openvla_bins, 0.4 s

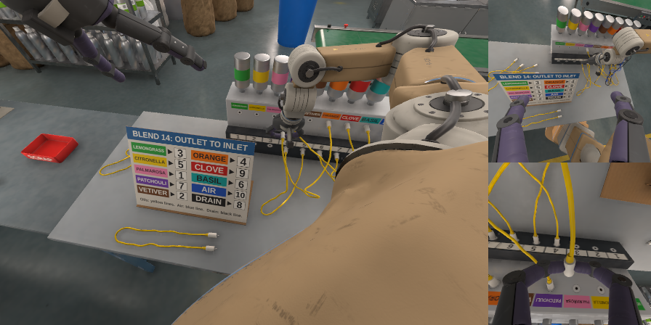R 133 -88 699, 1 28 96, -100 -7 4, 9, tips 0 -13 128, 0 12 129. L -134 -137 293, 33 12 94, 94 3 -33, 126, tips 0 75 146, 0 -74 147. Base. Head -45 52. Camera 702, 0 -61 -79

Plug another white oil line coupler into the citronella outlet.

76 90 173 128 136 139 0 128 128 128 128 128 128 128 128 128 128 128 128 255 128 128 128 128 128 128 128 128 128 128 128
